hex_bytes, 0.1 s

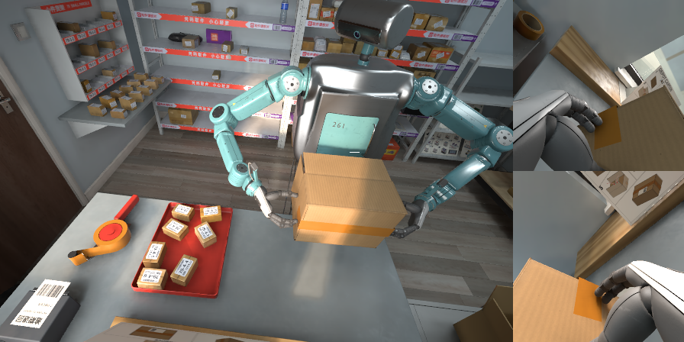R 161 590 499, 100 1 -8, -7 46 -88, 71, tips 13 2 124, 21 88 125, 4 87 125. L 475 590 482, -100 2 6, 4 -47 88, 70, tips 12 -3 124, 21 -89 125, 4 -88 125. Base. Camera 797, 4 66 75, 100 -6 0

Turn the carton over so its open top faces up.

7D28197FF7D58318E73AB8008008008008008008008008007D37E980481B84672D49A804810801800800800800800800800800800
